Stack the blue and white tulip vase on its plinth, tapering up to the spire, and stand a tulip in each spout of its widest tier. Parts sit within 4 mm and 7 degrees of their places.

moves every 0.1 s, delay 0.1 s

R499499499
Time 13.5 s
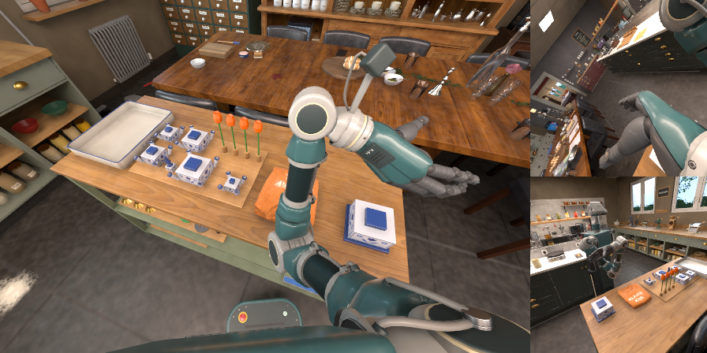C554 R571556303594517531527523406096t515488623i521606624m504606625r487607622l472604602e515619282

B500502499
B501507495
R498500498 B502515490
B502523486
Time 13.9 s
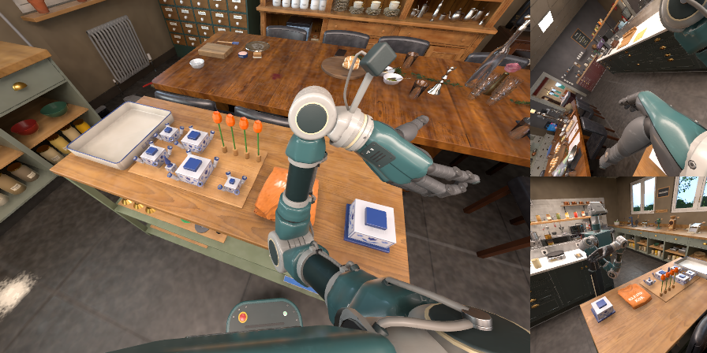C554 R571556303594518531527523406096t515488623i521606624m504606625r487607622l472604602e514619282

B503531482
B504537477
B506544472
B506549468
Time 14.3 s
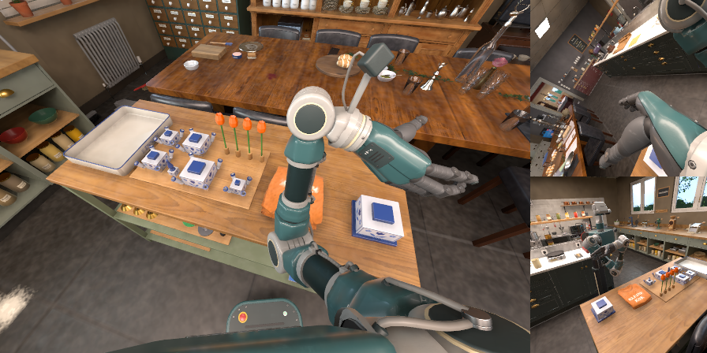C554 R571556303594517531527523406096t515488623i521606624m504606625r487607622l472604602e514619282

B507554465
B507559463
B508563461
B509566458
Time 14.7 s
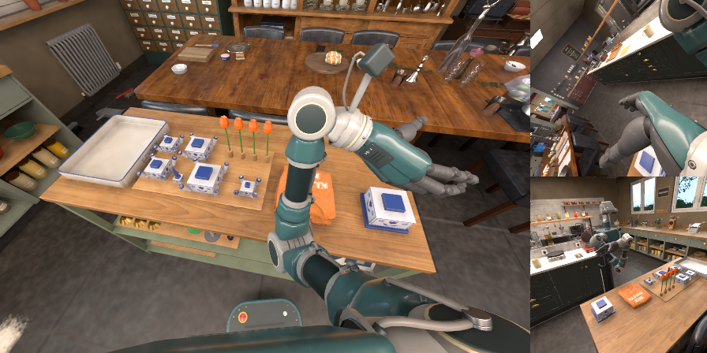C554 R571557303594517531527522406096t515488623i521606624m504606625r487607622l472604602e517619282

B510568456
B510570456
B510571456
B509570456
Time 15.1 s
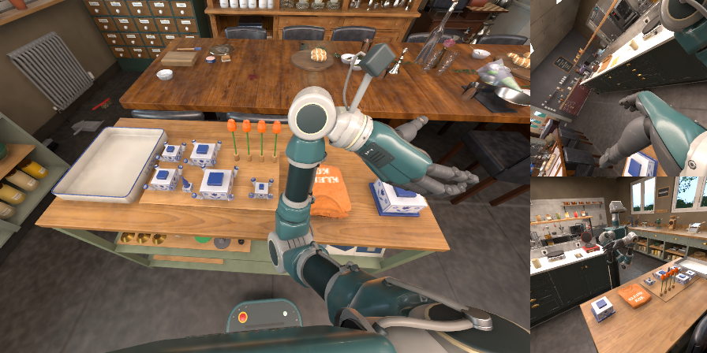C554 R571556303594517531527522406096t515488623i521606624m504606625r487607622l472604602e515619282

B509569456
B509567457
B509565458
B508561461
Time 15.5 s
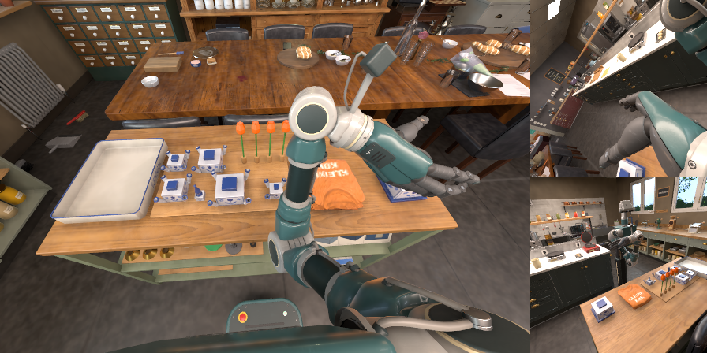C554 R571556303594517531527522406096t515488623i521606624m504606625r487607622l472604602e515619282

B507557464
B507552467
B506547470
B505541474
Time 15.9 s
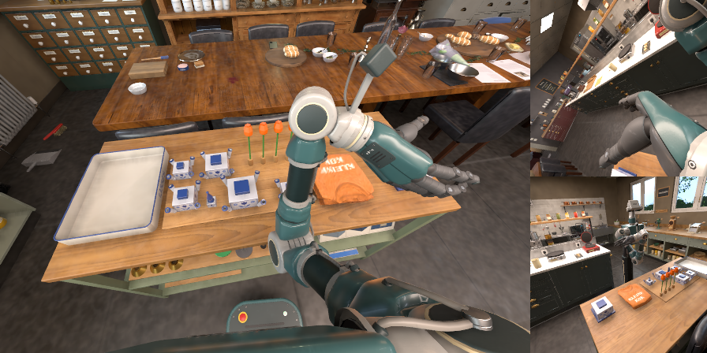C554 R571556303594517531527522406096t515488623i521606624m504606625r487607622l472604602e515619282

B504534478
B503527483
B502519488
B501512493
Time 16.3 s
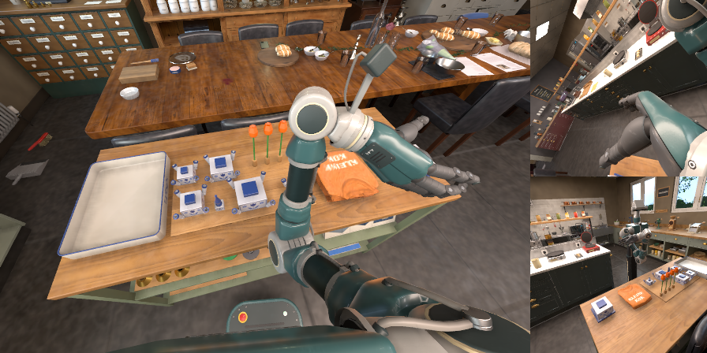C554 R571556303594517531527522406096t515488623i521606624m504606625r487607622l472604602e516619282

hold
hold
hold
hold
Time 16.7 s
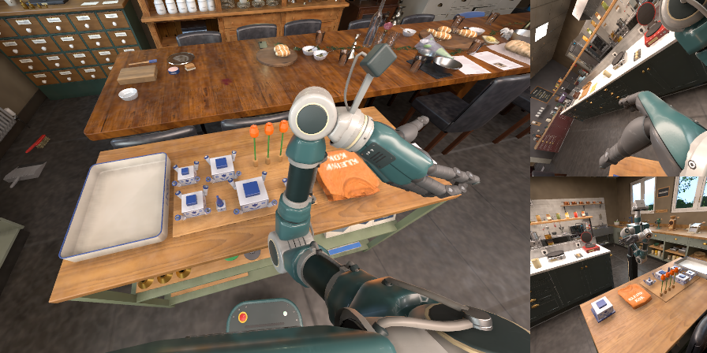C554 R571557303594517531527522406096t515488623i521606624m504606625r487607622l472604602e515619282

hold
hold
hold
R499498499500500499500
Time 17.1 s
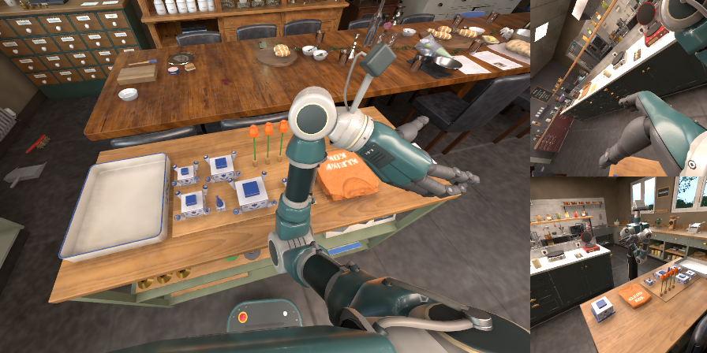C554 R571556303594517531527522406096t515488623i521606624m504606625r487607622l472604602e515619282

R500495500498499496500
R500489501496499492500
R499484502495498488500
R498479504493498484500
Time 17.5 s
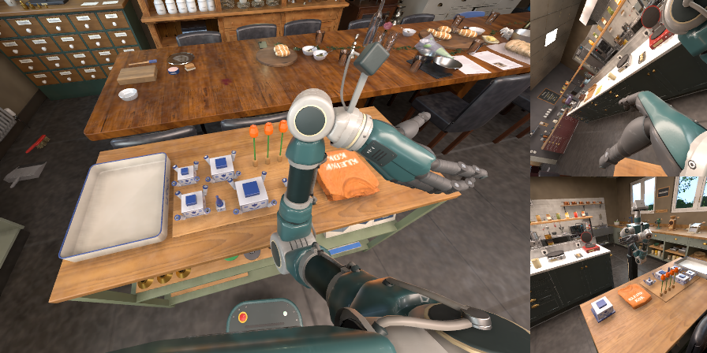C554 R572552304594509532530515406096t515488623i521606624m504606625r487607622l472604602e517620281

R495475507491497480500
R491471510488497476500e528511494
R484469513486497472500e533512492
R477468516484497468500
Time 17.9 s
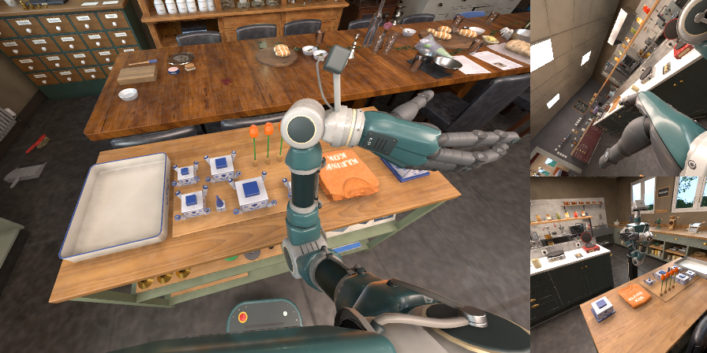C554 R569542308593488535535493407096t515488623i521606624m504606625r487607622l472604602e524623280

R468470520482497464500
R457474524479498461500
R446483529477498458500e547508484
R435496532476498455500e551506482
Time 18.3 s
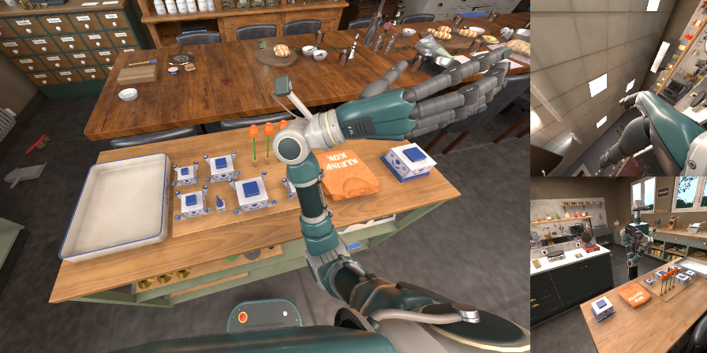C554 R554529318576456547524452416096t515488623i521606624m504606625r487607622l472604602e539628275

R426512534474499451500e554503479
R420532535473500448500e554499476
R418556534473500445500e556495475
R420581529473499443500e557490474
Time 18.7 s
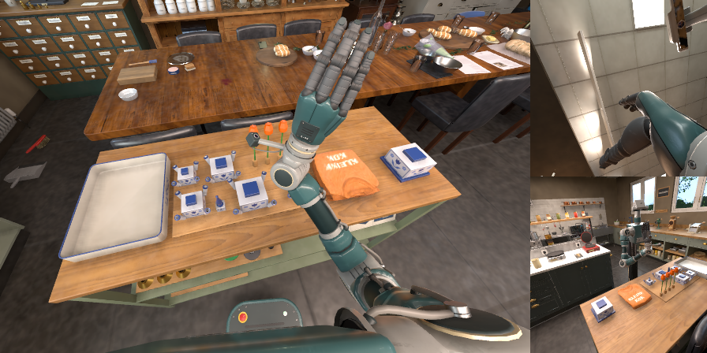C554 R518539335531437572471422444096t515488623i521606624m504606625r487607622l472604602e564629264

R428601521473498442500e556485476
R441610513474496445500e550481482
R456605510474492452500
R466586511473489463500
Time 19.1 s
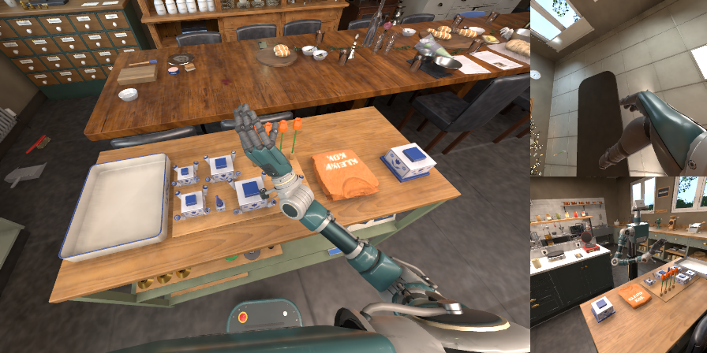C554 R493577342490457590425444465096t515488623i521606624m504606625r488607622l472604602e579624258

R472562515472487473500
R475541516471487481500
R478528515470488485500
R480521510470489487500
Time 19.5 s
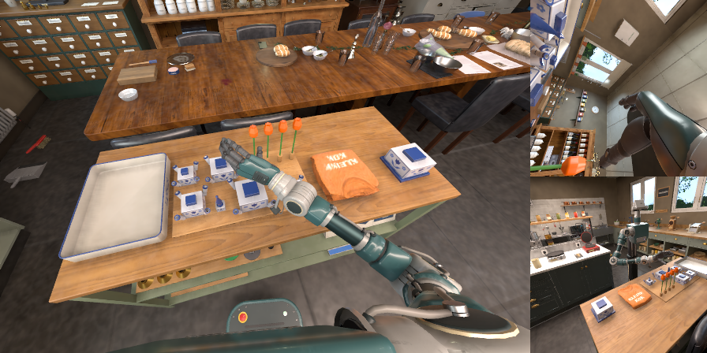C554 R479605349463508593413462469096t515488623i521606624m504606625r488607622l472604602e585618266

R484518504472490488500
R488516500473492487500
R493514496474493486500e495487526
R496510493475494486500
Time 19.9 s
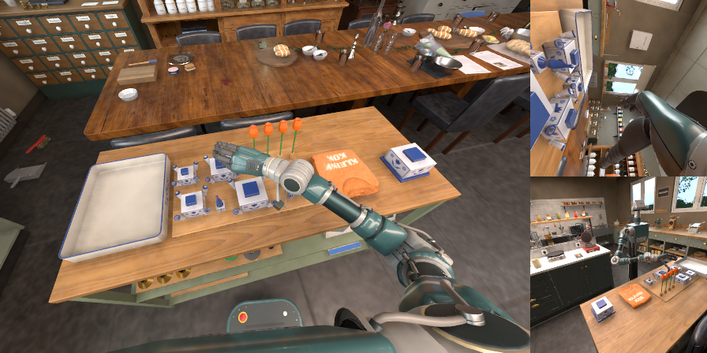C554 R474613350458549576410467472096t515488623i521606624m504606625r488607622l472604602e583613277

R500508491477494486500
R503506489479495487500
R506504488481497487500
R507502488483497487500e495488517
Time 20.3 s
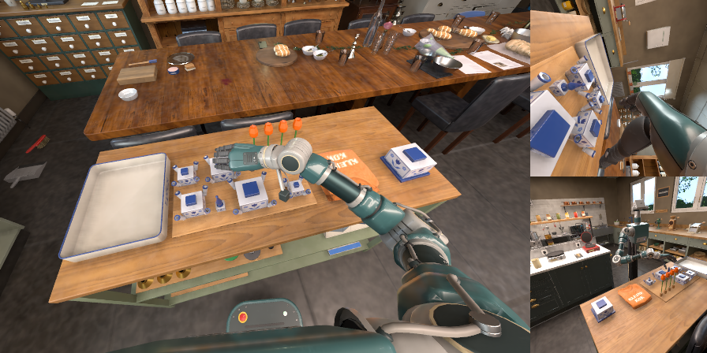C554 R476618345466577554406476474096t515488623i521606624m504606625r488607622l472604602e582606286

R508500488485498487500e494489516
R508498489486498488500e495488515
R509497490488499489500e497488513
R509497491491499491500
